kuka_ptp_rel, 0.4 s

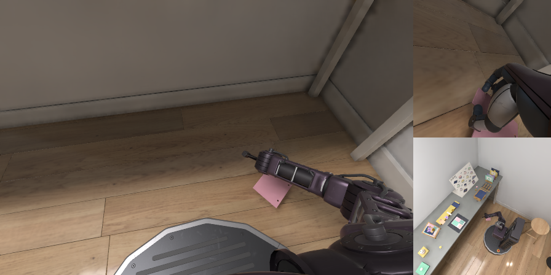R joints 21 46 -56 82 8 -68 106, 434 -346 53, 0 0 -100, 54 -84 0, 15, tips 14 20 91, 15 58 92, 5 38 53, -9 36 47, -18 35 42. Torso joints 64. Base. Camera 121 -19 776, 57 -14 -81, -24 -97 0

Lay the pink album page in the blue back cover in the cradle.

PTP_REL {A1 -7.38, A2 15.56, A3 -1.84, A4 20.40, A5 -2.77, A6 7.93, A7 -4.70}
GRIP(0.0)
